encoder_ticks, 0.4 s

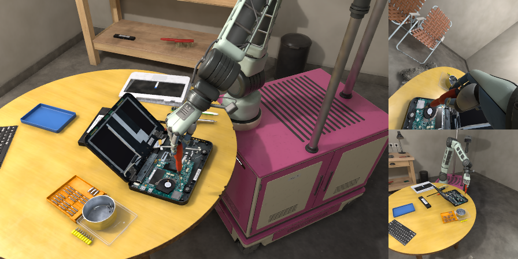R joints 76 -11 117 112 -26 30 47, 696 307 946, 10 -5 -99, 96 26 8, 3, tips 14 32 104, 16 61 108, 5 34 54, -8 32 49, -18 32 45. Camera 917 862 1523, -32 -68 -66, -91 42 0
2911,1928,3375,3326,1752,2387,2577,3,14,32,104,16,61,108,5,34,54,-8,32,49,-18,32,45

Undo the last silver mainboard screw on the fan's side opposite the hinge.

2910,1926,3373,3328,1752,2383,2578,0,15,45,99,16,48,105,5,34,54,-8,32,50,-17,32,45
